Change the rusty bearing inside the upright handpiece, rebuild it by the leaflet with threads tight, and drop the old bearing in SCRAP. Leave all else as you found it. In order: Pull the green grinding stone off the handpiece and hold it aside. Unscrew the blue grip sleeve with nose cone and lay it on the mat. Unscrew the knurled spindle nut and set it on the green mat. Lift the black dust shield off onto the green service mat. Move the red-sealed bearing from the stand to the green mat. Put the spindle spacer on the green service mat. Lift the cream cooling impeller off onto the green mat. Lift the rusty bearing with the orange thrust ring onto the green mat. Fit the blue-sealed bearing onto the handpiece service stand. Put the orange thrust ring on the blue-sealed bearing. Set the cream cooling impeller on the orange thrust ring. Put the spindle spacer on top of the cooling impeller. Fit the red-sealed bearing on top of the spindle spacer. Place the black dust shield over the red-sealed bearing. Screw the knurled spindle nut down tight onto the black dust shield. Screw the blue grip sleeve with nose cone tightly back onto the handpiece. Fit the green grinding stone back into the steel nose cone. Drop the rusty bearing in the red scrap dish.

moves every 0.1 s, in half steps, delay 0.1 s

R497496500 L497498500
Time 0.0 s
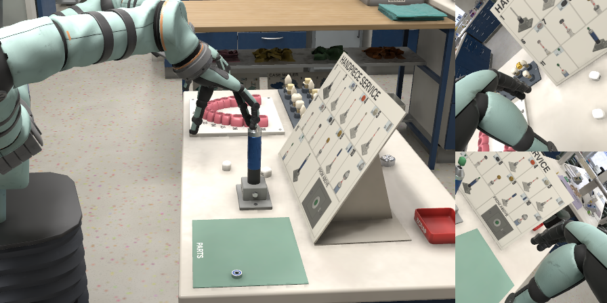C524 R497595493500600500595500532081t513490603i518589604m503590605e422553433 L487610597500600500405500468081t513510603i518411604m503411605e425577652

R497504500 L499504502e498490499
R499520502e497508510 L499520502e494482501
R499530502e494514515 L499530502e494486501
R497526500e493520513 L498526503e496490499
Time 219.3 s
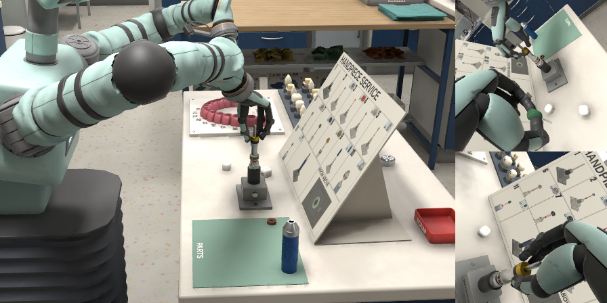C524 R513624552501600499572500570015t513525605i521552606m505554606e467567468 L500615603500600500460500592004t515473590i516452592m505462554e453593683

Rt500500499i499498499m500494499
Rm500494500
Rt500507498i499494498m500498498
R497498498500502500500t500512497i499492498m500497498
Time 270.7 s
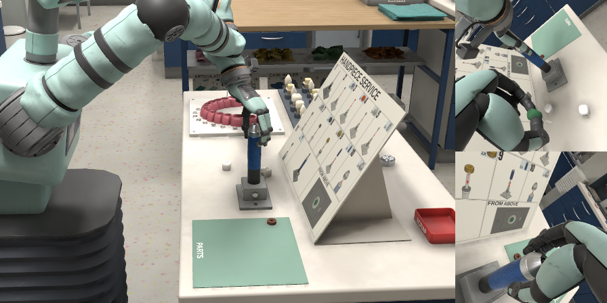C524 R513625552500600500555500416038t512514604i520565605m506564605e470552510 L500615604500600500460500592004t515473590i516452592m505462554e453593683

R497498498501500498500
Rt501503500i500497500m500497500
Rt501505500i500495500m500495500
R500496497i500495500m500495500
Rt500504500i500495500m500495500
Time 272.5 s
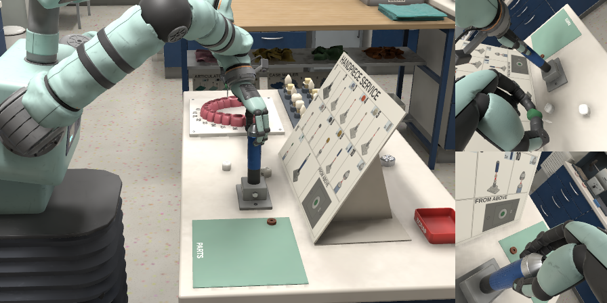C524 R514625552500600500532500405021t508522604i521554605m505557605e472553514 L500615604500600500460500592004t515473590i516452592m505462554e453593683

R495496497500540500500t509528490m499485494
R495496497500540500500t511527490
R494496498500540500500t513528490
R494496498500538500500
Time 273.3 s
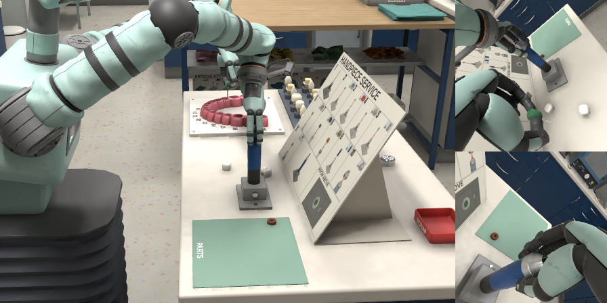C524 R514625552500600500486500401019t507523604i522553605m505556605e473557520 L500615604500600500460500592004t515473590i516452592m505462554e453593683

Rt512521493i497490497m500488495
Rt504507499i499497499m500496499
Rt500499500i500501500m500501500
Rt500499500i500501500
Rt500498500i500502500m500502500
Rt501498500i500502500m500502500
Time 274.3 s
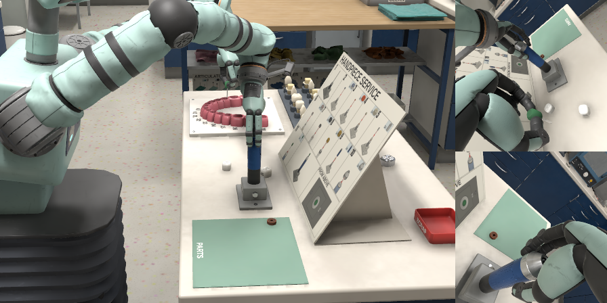C524 R513625552500600500486500401037t509515605i521564605m505564606e473557520 L500615604500600500460500592004t515473590i516452592m505462554e453593683

Rt503499500
hold
Rt501500500
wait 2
R498496499500480500500
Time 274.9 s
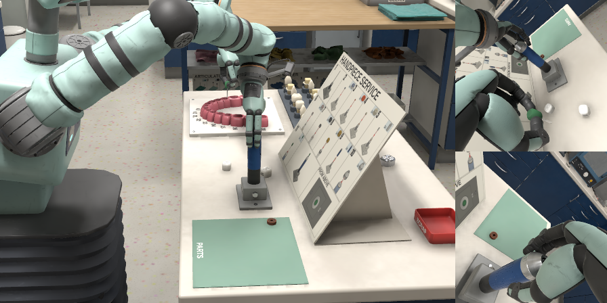C524 R513625552500600500486500401038t512514604i520565605m505565606e473557520 L500615604500600500460500592004t515473590i516452592m505462554e453593683

R498496499501458498500
R498496496501434498500
R496498495500416500500e494484457
R497498498500426500500
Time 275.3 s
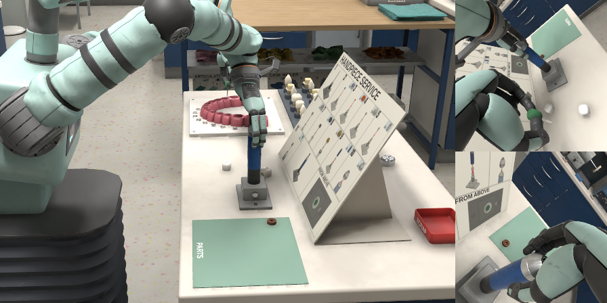C524 R513625552500600500532500405038t512514604i520565605m505565606e472553514 L500615604500600500460500592004t515473590i516452592m505462554e453593683

R498496499500446500500
R498496499500472500500
hold
hold
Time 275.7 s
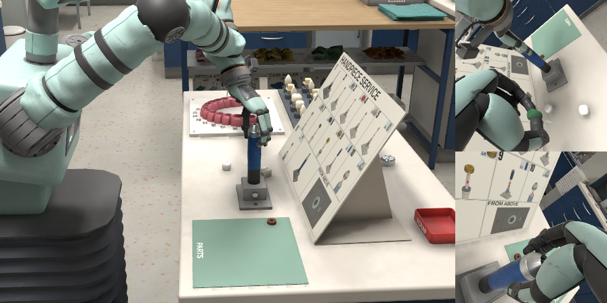C524 R513625552500600500555500417038t512514604i520565605m505565606e471552509 L500615604500600500460500592004t515473590i516452592m505462554e453593683

hold
hold
hold
R498498496500498500500t501503500i500497500m500496499
Rt501505500i500495500m500494499
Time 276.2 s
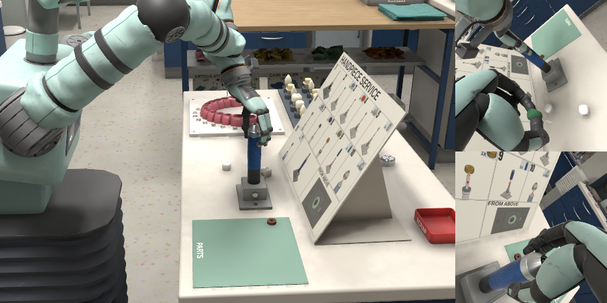C524 R513625552500600500555500417038t512514604i520564605m505564606e471552509 L500615604500600500460500592004t515473590i516452592m505462554e453593683

Ri500495500
Rt500504500i500495500m500495500
Rt500504500i500495500m500496500
Rt500504500i500495500m500496500
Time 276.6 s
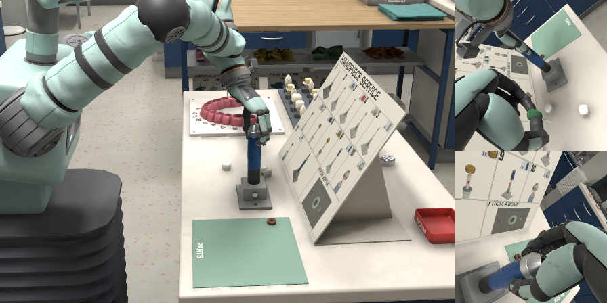C524 R513625552500600500555500417027t513519604i520558605m505558605e471552509 L500615604500600500460500592004t515473590i516452592m505462554e453593683

Rt500499500i500495500m500495500
Rt500501500i500499500m500499500
Rt501511497i499495498m500496498
Rt502522493i499491497m500492496
R497498500500502500500t503528490i498488496m500488495
R498496499500508500500
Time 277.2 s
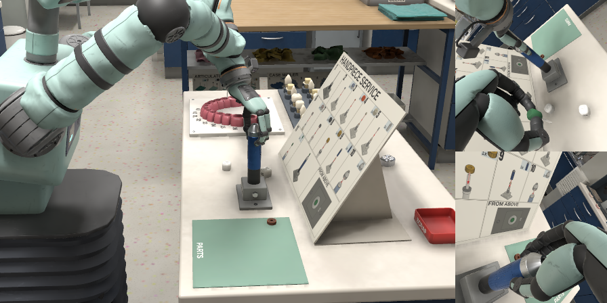C524 R513625552500600500555500417022t513521604i520555605m505556605e471552509 L500615604500600500460500592004t515473590i516452592m505462554e453593683

R497496498501516498500i498487496m499488495
R497498498501528498500
R497498498500536500500m499487495
R497496498500538500500
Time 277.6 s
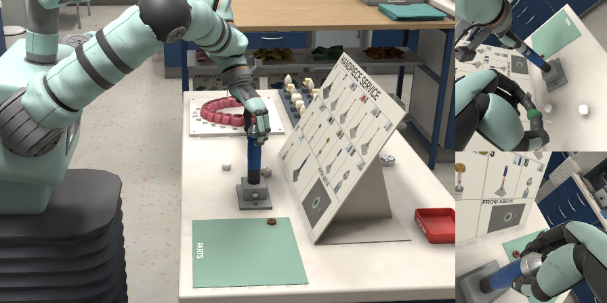C524 R514626552501600500541500409021t510522604i520555605m505556605e471553513 L500615604500600500460500592004t515473590i516452592m505462554e453593683

R495496497502538501500
R495496497502540501500t509525491
R495496497500540500500t511526491m499486494
R494496498500540500500t513526491
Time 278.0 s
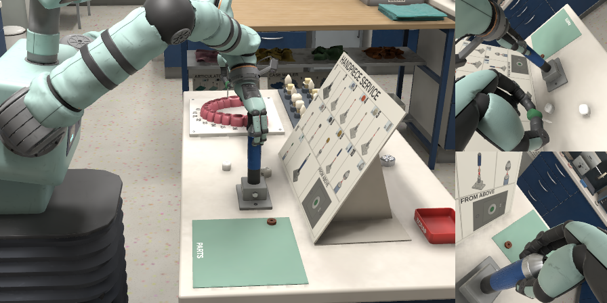C524 R514625552500600500514500401020t505522603i521554605m506557605e473555517 L500615604500600500460500592004t515473590i516452592m505462554e453593683

R494496498500538500500
R498496499500530500500t515525491
R498498499500524500500
Rt517525490
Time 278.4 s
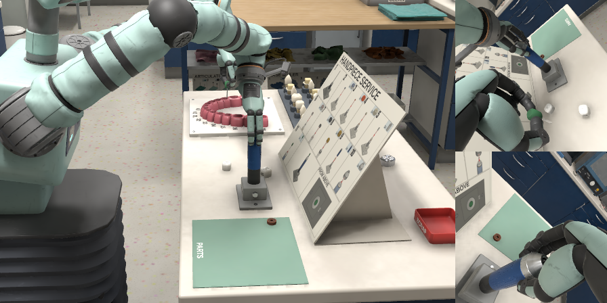C524 R514625552500600500489500401020t507523604i521554605m505556605e474557520 L500615604500600500460500592004t515473590i516452592m505462554e453593683

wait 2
Rt508513497i498493498m500493498
Rt499500500i500499500m500499500
Rt499499500i500501500m500501500
Rt499499500i500502500m500501500
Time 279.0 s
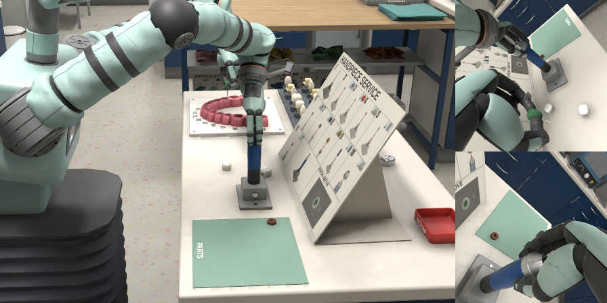C524 R514625552500600500486500401022t508521604i522555605m506558606e474557520 L500615604500600500460500592004t515473590i516452592m505462554e453593683

Rt500498500i499502500m500502500
Rt500498500i499503500m500502500
Rt502492500i499508500m500508500
Rt504494501i499509500m500506500
Ri499506500m500504500
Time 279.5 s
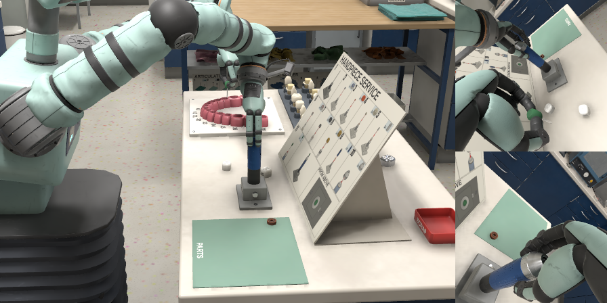C524 R513626552500600500486500401033t508517604i521561605m506563606e474558520 L500615604500600500460500592004t515473590i516452592m505462554e453593683

Rt503499501i499502500
Rt502500500
Ri500499500
hold
Rt501500500
hold
R498496496500490500500
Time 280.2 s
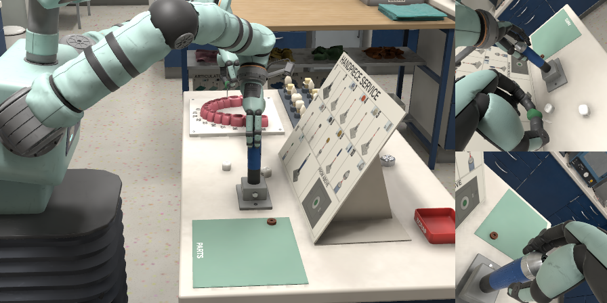C524 R513626552500600500486500401038t512514605i520565605m506565606e474558520 L500615604500600500460500592004t515473590i516452592m505462554e453593683

R498496496500470500500
R497496498500446500500
R497498498500422500500
R497496498501420498500
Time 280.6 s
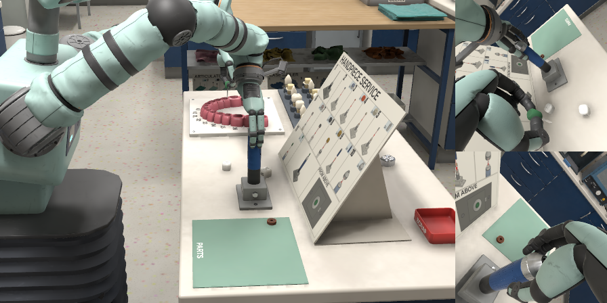C524 R513625552500600500516500401038t513514605i520565605m506565606e472554515 L500615604500600500460500592004t515473590i516452592m505462554e453593683

R497496498502436501500
R498496499500460500500
R498498499500484500500
hold
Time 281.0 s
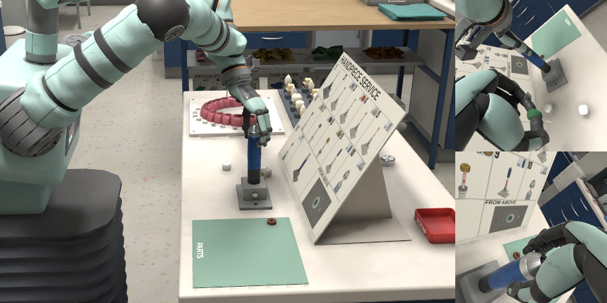C524 R513625552500600500555500417038t513514605i520565605m506565606e470551510 L500615604500600500460500592004t515473590i516452592m505462554e453593683

hold
hold
R498496496501500498500
Rt500503500i500497500m500497500
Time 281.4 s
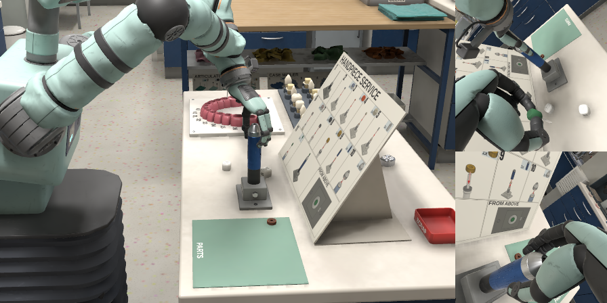C524 R513625552500600500555500417038t513514605i520565605m506565606e470551509 L500615604500600500460500592004t515473590i516452592m505462554e453593683

Rt500505500i500495500m500494500
R498498499t500505500i500495500
Rt500505500i500495500m500494500
Rt500505500i500495500m500494500
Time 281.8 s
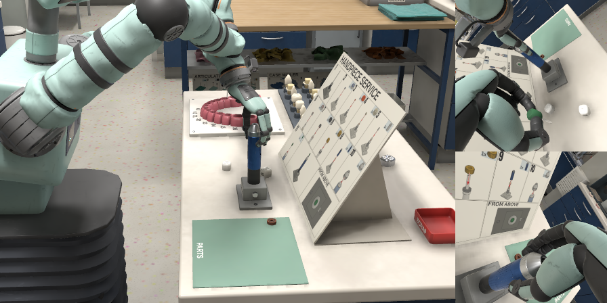C524 R513625552500600500555500417029t513518605i520560605m506560606e470552509 L500615604500600500460500592004t515473590i516452592m505462554e453593683

Ri500495500m500494500
Rt500500499i500494500m500499500
Rt500502500i500499500m500497499
Rt501513497i499495498m499493497
Rt502523493i498491497m499488495
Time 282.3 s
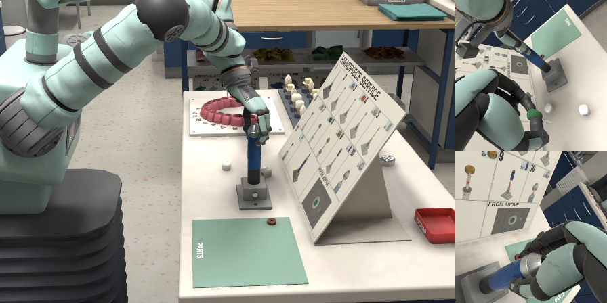C524 R514625552500600500555500417024t513520605i520556606m505557606e470551509 L500615604500600500460500592004t515473590i516452592m505462554e453593683

R497498498500502500500
R497498498500508500500i498491497
R497496498500516500500
R497496498500528500500t502523492i498489496m500488495
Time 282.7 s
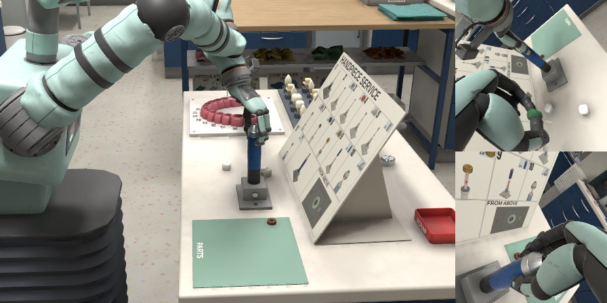C524 R513625552500600500550500413021t512522604i520555605m505556605e471552511 L500615604500600500460500592004t515473590i516452592m505462554e453593683

R497496498500536500500t504525491i498488496m500486495
R497496498500538500500t506528489i498487496m500485494
R495496497500538500500
R495496497500540500500t509528489m499484493
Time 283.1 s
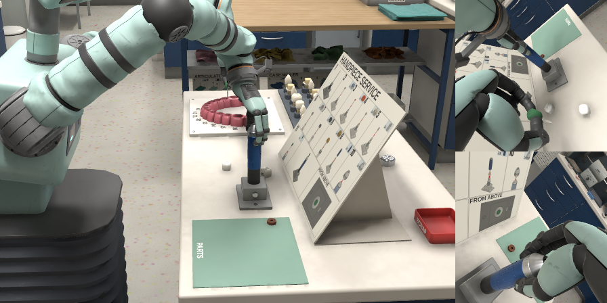C524 R514625552500600500525500403020t507522604i521554605m507557606e472554516 L500615604500600500460500592004t515473590i516452592m505462554e453593683

R495496497502540501500t511528489m498483493
R492496497501540498500
R492496497500538500500t516528489
R494496498500532500500
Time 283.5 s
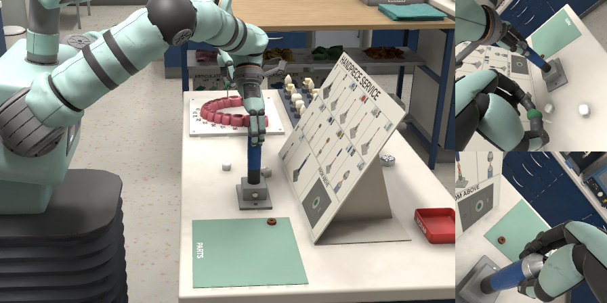C524 R513625552500600500496500400019t504523603i521554605m506556606e473556519 L500615604500600500460500592004t515473590i516452592m505462554e453593683

R498496499500524500500
R498496499502514501500t518528489i497487495
hold
hold
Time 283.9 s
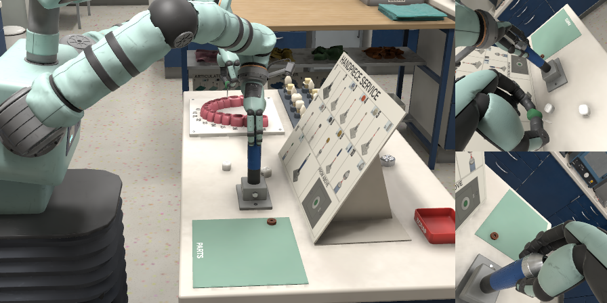C524 R514625552500600500486500401020t508523604i521554605m506557606e473557520 L500615604500600500460500592004t515473590i516452592m505462554e453593683

Rt508515496i498494498m499491497
Rt499500500i499500500m500500501
Rt499499500i500501500m500501500
Rt499499500i500502500m500501500
Rt500498500i500502500m500501499
Rt500498500i500502500m500502500
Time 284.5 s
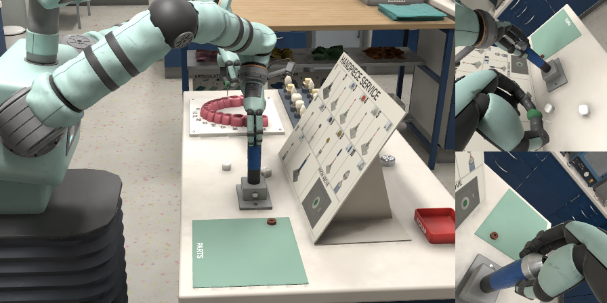C524 R514625552500600500485500401025t506520604i522557605m506560606e473557520 L500615604500600500460500592004t515473590i516452592m505462554e453593683

R497498498t503492500i499508500m500508499
Rt504493500i499510500m500506499
Rt505495500i498507500m499504499
Ri499502500m499500499
Rt503500500
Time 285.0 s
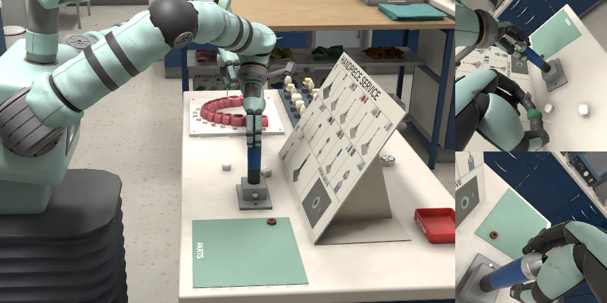C524 R513625552500600500485500401039t510514604i520566605m506565605e473557520 L500615604500600500460500592004t515473590i516452592m505462554e453593683

hold
Ri500499500
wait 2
R497478498
R497458498
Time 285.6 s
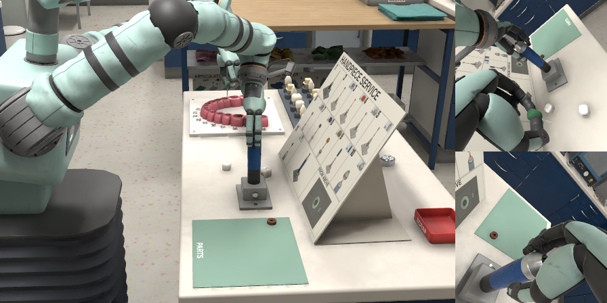C524 R513624552500600500485500401038t513514604i520565605m505565605e473556520 L500615604500600500460500592004t515473590i516452592m505462554e453593683

R496444495
R497438490500496500500 L499496494500498500500
R497452480500472500500 L505492476500490500500
R498470469500444500500e484472450 L513488455500478500500
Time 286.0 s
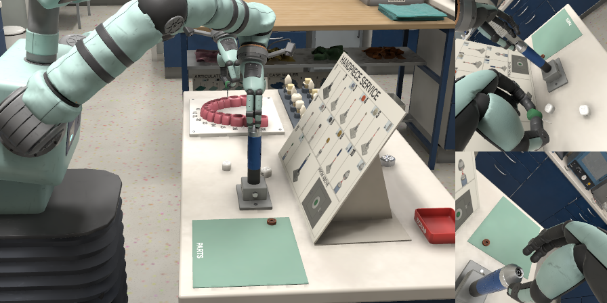C524 R513613550500600500494500400038t513514604i520565605m505565605e468550519 L500614602500600500457500590004t515473590i516452592m505462554e454593681

R498478454500422500500 L522482432500466500500
R498478444501410498500 L529478415500458500500
R496478443501404498500 L531476404500454500500
R496478443500402500500 L531476402500452500500
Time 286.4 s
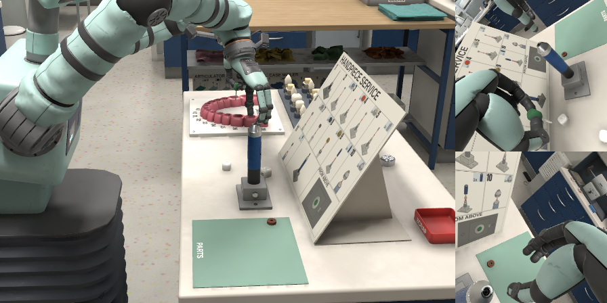C524 R513608540500600501557501418038t513514604i520564605m505565605e462543497 L507611585499600500433499574004t515473590i516452592m505462554e465585668

R497480436498404499500 L527478407500454500500
R496482430500408500500 L523482413500460500500
R496486433500416500500 L516488423500476497500
R497488439501428498500 L510494428500492497500
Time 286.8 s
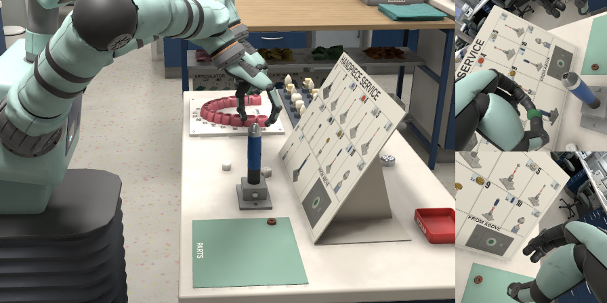C524 R513605525500600500597500474038t513514604i520564605m505565605e451549468 L512607566499600500415499553004t515473590i516452592m505462554e472576649

R498490454500444500500 L505500435
R499492470500460500500 L502502442
R498494486500480500500 L499508460
R497494498500494500500 L498512479
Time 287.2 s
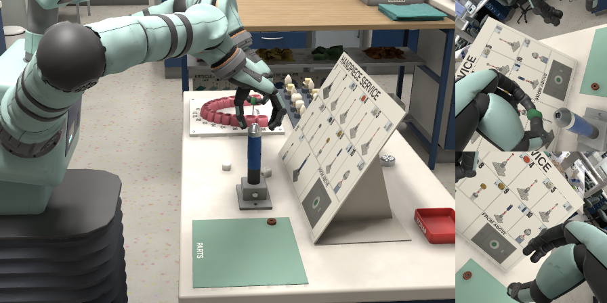C524 R513604517500600501600499506038t513514604i520564605m505565605e445556456 L513609553499600500415499552004t515473590i516452592m505462554e475576637

L497508493
hold
hold
hold
